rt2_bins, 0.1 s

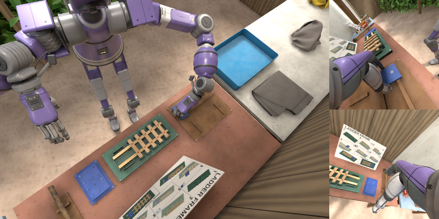R 431 -219 1182, 0 0 -100, 100 0 0, 96, tips 15 -12 123, 21 106 124, 4 106 125, -13 107 122. L 425 279 824, 0 0 -100, -26 96 0, 32, tips 15 -13 125, 15 -78 125, 6 -43 74, -10 -40 66. Base. Camera 754 -46 1770, -36 24 -90, 41 91 8

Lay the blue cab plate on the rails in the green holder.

0 128 128 128 128 128 128 0 128 128 128 128 128 128 128 128 128 128 128 128 128 128 128 128 128 128 213 128 127 128 128 128 128 128 128 128 128 128 127 128 128 128
